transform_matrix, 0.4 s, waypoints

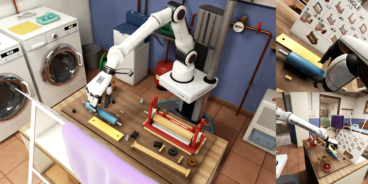R 748 8 67, 10 3 -99, 97 21 11, 30, tips 22 31 176, 22 102 178, 9 62 105, -14 57 94, -30 55 85. Base. Camera 1182 786 909, -51 -57 -64, -76 65 2
matrix: -0.216 0.971 0.104 0.748 0.976 0.215 0.026 0.008 0.003 0.107 -0.994 0.067; gripper: 0.030; thumb: 0.022 0.031 0.176; index: 0.022 0.102 0.178; middle: 0.009 0.062 0.105; ring: -0.014 0.057 0.094; little: -0.030 0.055 0.085
base: 0.000 0.000 0.000

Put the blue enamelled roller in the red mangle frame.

matrix: -0.216 0.971 0.105 0.747 0.976 0.214 0.026 0.008 0.003 0.108 -0.994 0.042; thumb: 0.021 0.030 0.176; index: 0.021 0.102 0.178; little: -0.030 0.055 0.084
